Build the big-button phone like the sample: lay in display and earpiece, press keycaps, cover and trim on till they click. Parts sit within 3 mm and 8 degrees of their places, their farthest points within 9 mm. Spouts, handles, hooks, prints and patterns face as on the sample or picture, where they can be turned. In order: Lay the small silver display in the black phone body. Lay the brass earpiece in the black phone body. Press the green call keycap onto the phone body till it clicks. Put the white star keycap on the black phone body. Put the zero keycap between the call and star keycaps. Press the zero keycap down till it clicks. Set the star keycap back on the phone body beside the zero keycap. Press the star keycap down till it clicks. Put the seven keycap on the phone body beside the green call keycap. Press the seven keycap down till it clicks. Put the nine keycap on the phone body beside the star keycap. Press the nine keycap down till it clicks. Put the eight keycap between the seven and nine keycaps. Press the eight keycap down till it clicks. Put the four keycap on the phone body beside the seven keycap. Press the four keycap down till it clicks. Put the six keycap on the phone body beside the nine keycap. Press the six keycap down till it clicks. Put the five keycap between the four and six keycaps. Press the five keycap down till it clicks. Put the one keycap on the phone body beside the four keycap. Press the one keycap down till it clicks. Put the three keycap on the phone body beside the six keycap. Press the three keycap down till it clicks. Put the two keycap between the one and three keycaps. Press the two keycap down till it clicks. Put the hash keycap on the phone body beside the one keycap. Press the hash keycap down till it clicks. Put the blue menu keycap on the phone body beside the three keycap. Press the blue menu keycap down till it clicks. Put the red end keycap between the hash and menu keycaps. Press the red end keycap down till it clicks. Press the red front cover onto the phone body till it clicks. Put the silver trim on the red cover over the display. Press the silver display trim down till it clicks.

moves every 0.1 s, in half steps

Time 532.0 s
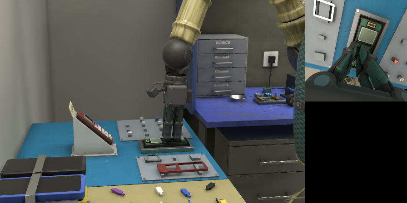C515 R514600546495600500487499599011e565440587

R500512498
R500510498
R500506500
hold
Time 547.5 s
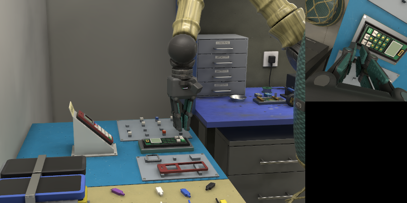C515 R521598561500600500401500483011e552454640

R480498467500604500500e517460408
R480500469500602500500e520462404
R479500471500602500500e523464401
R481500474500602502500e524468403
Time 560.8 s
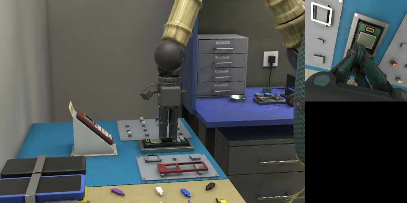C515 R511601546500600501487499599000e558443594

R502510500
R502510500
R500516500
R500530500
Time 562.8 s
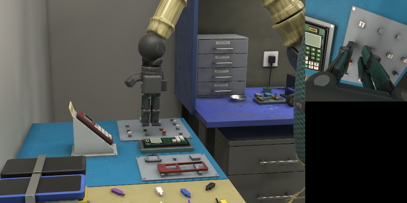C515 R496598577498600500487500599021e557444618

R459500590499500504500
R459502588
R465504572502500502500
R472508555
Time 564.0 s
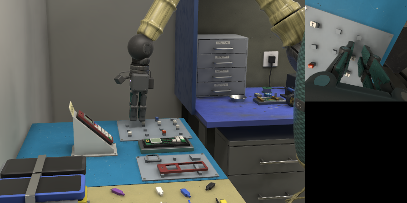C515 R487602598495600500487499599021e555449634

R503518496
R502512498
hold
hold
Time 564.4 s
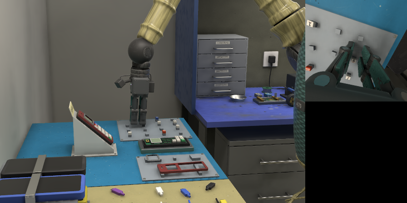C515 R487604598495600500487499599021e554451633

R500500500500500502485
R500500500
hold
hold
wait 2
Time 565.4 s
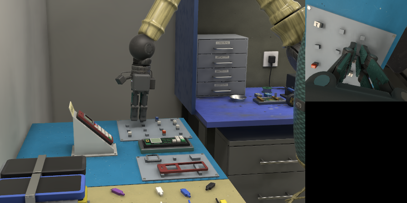C515 R488600596494600500487500599011e556449633

R528476445e517478467
R537486428e513480448
R541496421e508484440
R541500421e506486440
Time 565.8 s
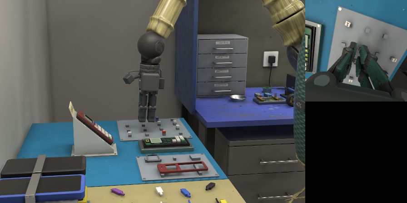C515 R496598580494600500487499599011e559444622

R543500423e506488440
R543498423e508488440
R541500421e510492441
R539502422e510494443
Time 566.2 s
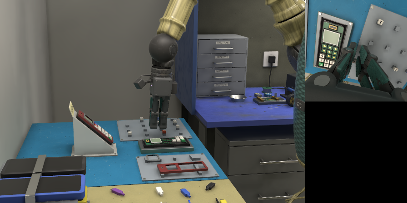C515 R505598563494600500487499599011e561441607

R534504434e506496450
R527504450
R517508469
R508508483
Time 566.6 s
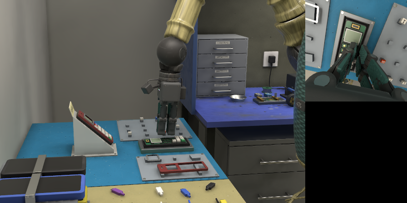C515 R510599553494600500487499599011e562441597

R503506495
hold
hold
hold
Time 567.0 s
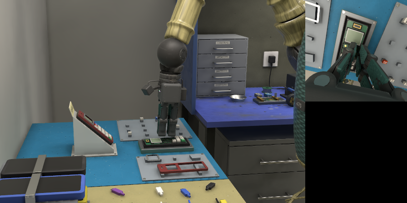C515 R510600553494600500487499599011e561441597

R500506498
R500510498
R500510500
R500506500
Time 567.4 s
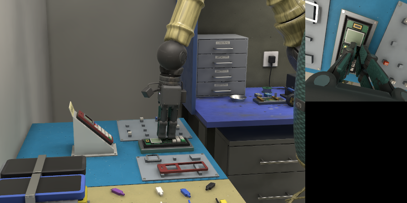C515 R510602553494600500487499599011e560442595

R500504500
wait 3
R500500500500500500510
R500500500500500500505
hold
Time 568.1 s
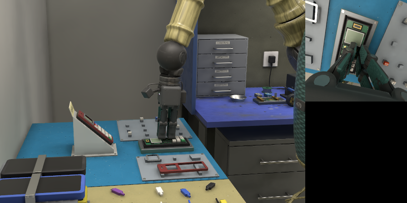C515 R510602553495600500487499599011e560442595

hold
hold
hold
hold
hold
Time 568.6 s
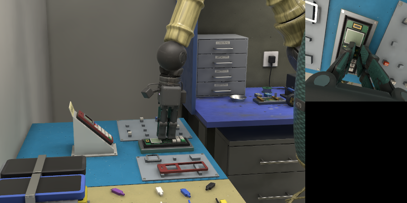C515 R510602553494600500487499599016e560442595

R502496500500500498500
R502492500502500492500
R500490500502500490484
hold
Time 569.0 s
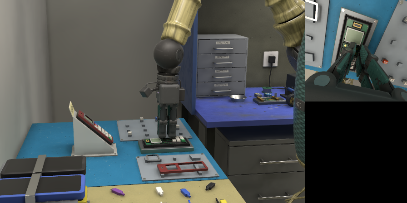C515 R510601553499600501487499599004e559443599

hold
hold
R502502500
R502506500
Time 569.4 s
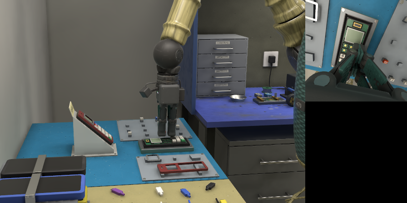C515 R510601553499600501487499599000e558443599

R500510500
R500510498
R500516500
R500530500
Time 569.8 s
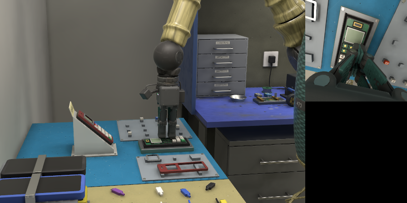C515 R510602553500600501487499599000e557444598

R500534500
R500534500
R500534500
hold
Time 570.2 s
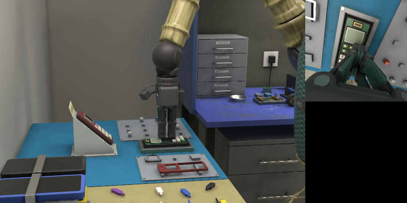C515 R510602553501600501487499599000e556444599

hold
R500516500
R500500500
R500490500
R501484504500500502515
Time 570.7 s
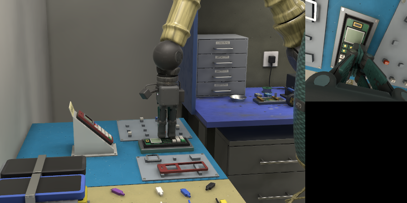C515 R510601553500600501487499599000e558443599

R503482525500498502500e511490535
R503486554500496502500e514488550
R504492578500494502500e518486559
R505494593499494504500e521488568
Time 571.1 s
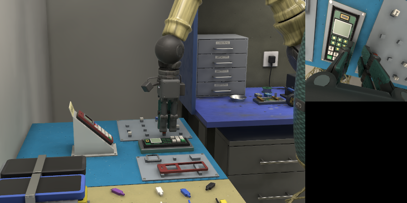C515 R511598563498600500484499599021e562441608

R506498599499494504500
R507500604501494504500
R507500604501494504500
R506500597501494504500
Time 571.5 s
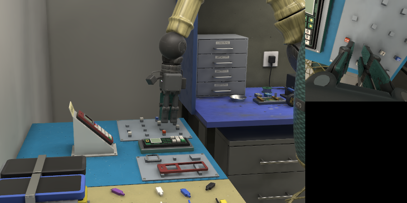C515 R512598586495600499479500598021e568439624

R505504583502494502500
R503508566502494502500e515504548
R502508539502496502500e506504528
R502508521502498502500e499502506
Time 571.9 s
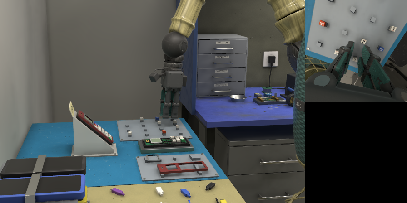C515 R513600601493600498475500597021e571440636

R501506506e497500493
Re497500493
R500500500500500500500
hold
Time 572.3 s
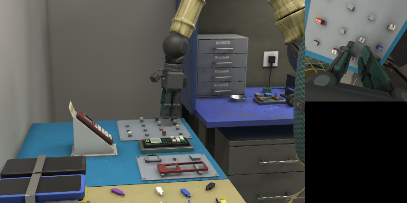C515 R514600602492600499475499597021e571440635

R500502500
R500510498502498492500
R503518496505498485500
R500520498504500489500
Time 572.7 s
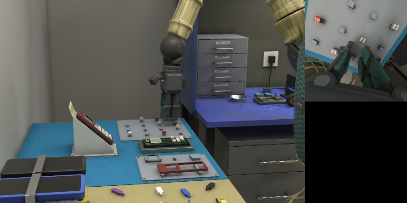C515 R514602601498600500474499597021e567442637

R500514498
hold
R502500498
R500502500500500500488
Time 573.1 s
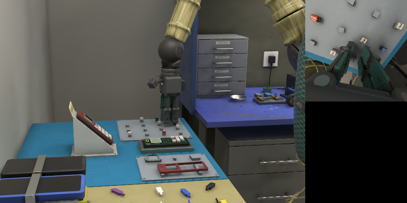C515 R514604601500600501474499597021e565443636

hold
hold
hold
hold
R500500498500500500497
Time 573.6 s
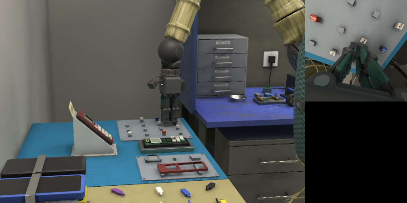C515 R514604601500600501474499597011e565443636

hold
hold
hold
R500492500
R500482498
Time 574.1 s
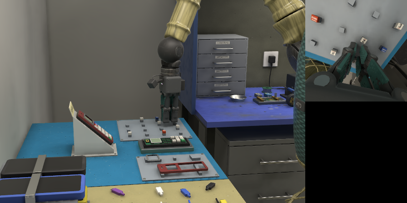C515 R514603601500600501474499597011e565443636

R500474482500502500500
R498470463500504500500
R495476436500504500500
R495488417500504500500
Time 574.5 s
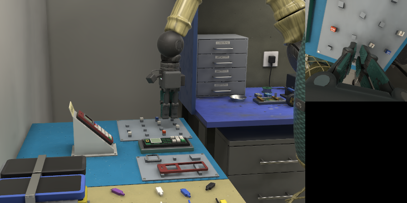C515 R513598591499600501477499597011e568440632

R494496409500506500500
R494500409498506500500
R495500407498504500500e478506440
R494500409498504500500e480506441
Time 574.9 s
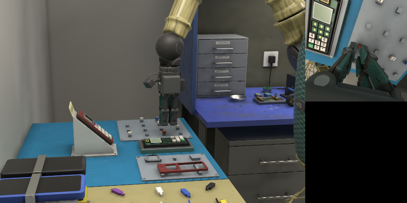C515 R512598571500600501481499598011e563440616

R494500409498506500500e482506437
R496502411498506500500e484508439
R495504423500504500500e487510446
R496506442500504500500
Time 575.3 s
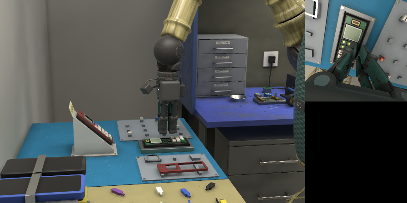C515 R510599553500600502485498599011e560442602

R498508463498504502500
R500508482498504502500
R499504494
hold
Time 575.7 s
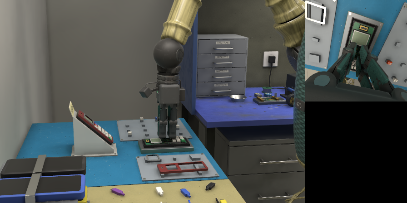C515 R510600549499600501487499599011e559443597

hold
R500504500
R498508500
R498508500
R500506500
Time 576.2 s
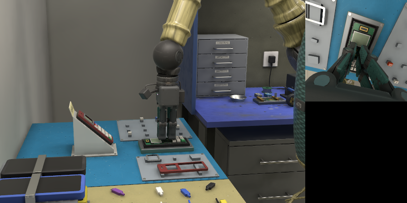C515 R510601549499600501487499599011e558444596

hold
hold
hold
R500500500500500500505
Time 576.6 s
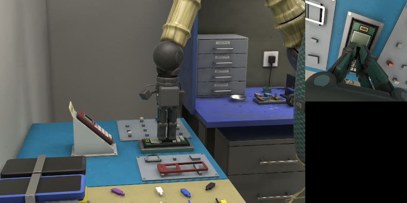C515 R510601549499600501487499599012e558444596

hold
hold
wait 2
R502496498
R502492500500500500484
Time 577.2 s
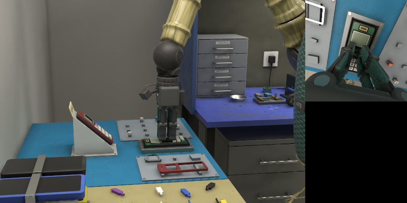C515 R510601549500600501487499599016e558444597

R502494500
hold
hold
hold
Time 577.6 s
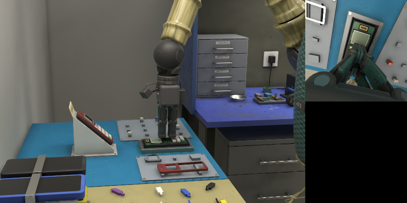C515 R510600549500600501487499599000e558443597

R502504500
R504508501
R502512500
R500512500
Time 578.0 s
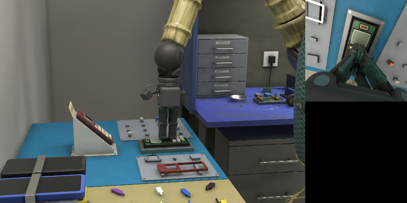C515 R511602549500600501487499599000e558444596

R500522500
R500532500
R500534500
R500534500500500500500
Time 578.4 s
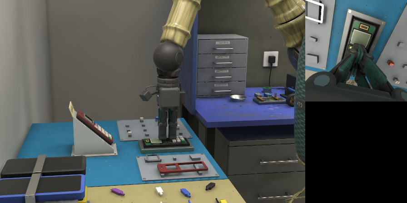C515 R510602549501600501487499599000e556444596

hold
hold
R500516500
R500500500
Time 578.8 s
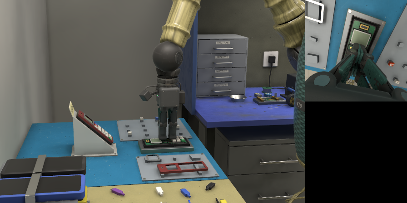C515 R510602549501600501487499599000e557445597

R500490500
R500484500500498502515
R493482503500486500500
R484488507500470500500e485506542
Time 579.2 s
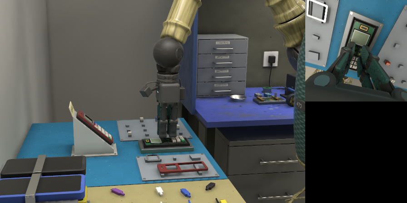C515 R509599550500600501479499598021e558443599

R475494511500450502500e473516560
R472496515500434502500
R472498515500416502500
R474500515500404502500
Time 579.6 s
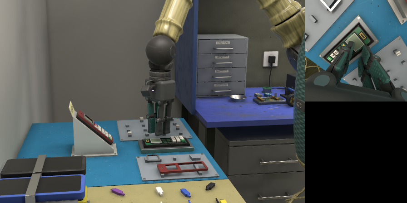C515 R504598553499600500430499572021e552448614

R476500516498398502500
R478498518498398500500e459560608
R477500520498398500500e462566604
R477502522498398502500e466566593
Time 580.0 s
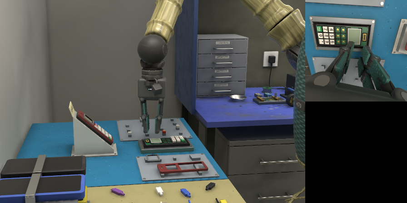C515 R498598557500600497400500502021e543461637

R479502522498400502500e472566584
R479500524498400500500e478566577
R478500528500400500500e481564570
R476502528500402500500e483560560
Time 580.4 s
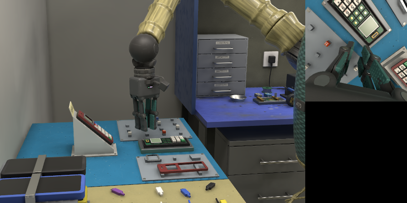C515 R493598563503600497426500433021e538475654

R474504529500404500500e485556552
R471506531500406498500e487552544
R474506527500420498500e489544532
R481508521500434500500
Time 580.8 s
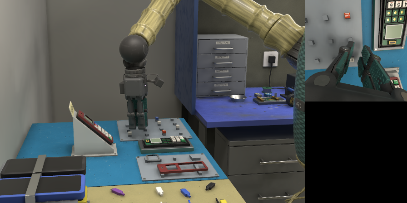C515 R488599570506600500482501402021e536487664

R487508512500454500500
R495508505500472500500
R498504502500486500500
hold
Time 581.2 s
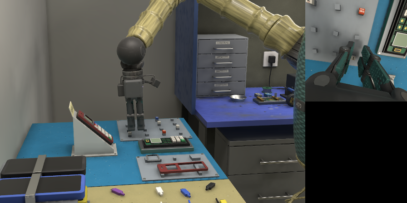C515 R486601571506600501501500400021e535490666

hold
hold
R500510500
R500520502
R500518502
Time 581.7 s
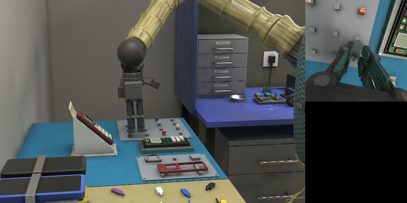C515 R486603571506600500501500400021e534491666

R500512500
hold
hold
R500500500500500500485
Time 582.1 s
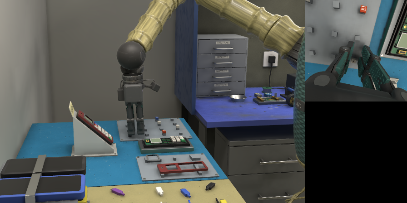C515 R486604571506600501501500400021e534491665

hold
hold
hold
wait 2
R502492498
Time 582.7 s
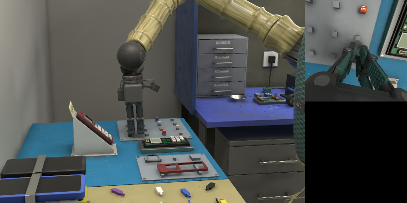C515 R486604572506600500501500400011e534491665

R502484498500504500500
R505478495500516500500
R509478488500530500500e507484497
R517480475500548500500e505476485
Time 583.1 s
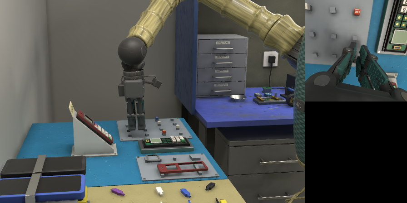C515 R487600570506600500489500401011e535489665

R525484466500566500500e508464473
R526490463500580500500e509456465
R526494464498592500500e511450457
R524496464498598500500e513446449
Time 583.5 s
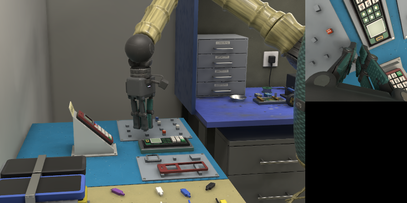C515 R493598563504600496435500424011e537479657

R522498464500598500500e515444440
R521498466500600498500
R521498468500602498500
R521498470500604500500
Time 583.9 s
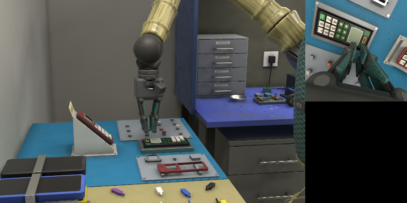C515 R497598555501600495401500490011e541466642

R522500472500602500500e534432405
R522500474500602500500e537436399
R521500478500604500500e543440390
R523500478500600500500
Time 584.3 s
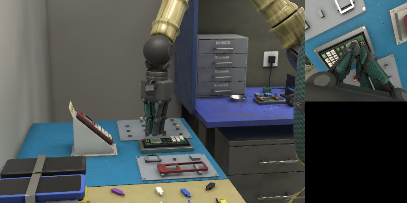C515 R502598549496600496422500563011e549451619

R525500479500594498500
R522502482500580498500
R517506487500564500500
R512508492500546500500
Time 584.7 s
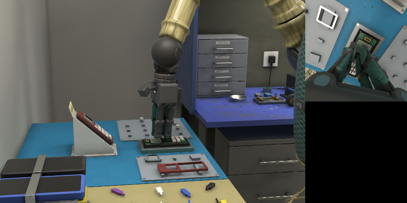C515 R506599545495600499474499596011e558443597

R507506497500528500500
R502504500500514500500
hold
hold
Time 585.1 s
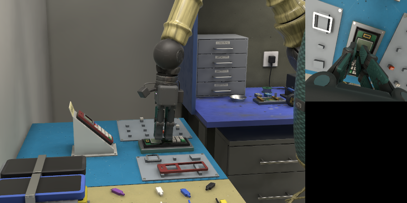C515 R507600545495600500487499599011e560443592

R500504498
R500510498
R500510500
R500508500
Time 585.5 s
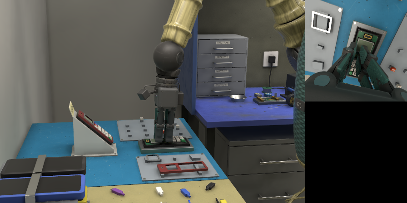C515 R507602545495600500487499599011e559444591

hold
hold
R500500500500500500510
R500500500500500500505
